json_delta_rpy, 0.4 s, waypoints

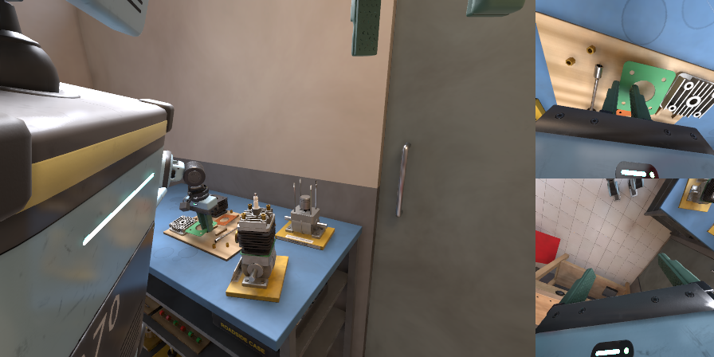R 358 -74 533, 0 0 -100, 0 100 0, 110. L 120 614 55, 9 10 -99, -76 64 0, 20. Base. Camera 236 -255 489, 12 95 -30, 99 -14 -4

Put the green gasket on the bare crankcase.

{"right": {"position": {"x": -0.4, "y": -0.2, "z": 0.6}, "rotation": {"roll": 0.0, "pitch": -0.1, "yaw": 0.0}}, "left": {"position": {"x": -28.1, "y": -20.0, "z": 80.5}, "rotation": {"roll": -3.8, "pitch": 0.2, "yaw": 28.2}, "grip": 0.14}, "base": {"forward": -0.1, "left": 0.0, "turn_left": 0.0}}
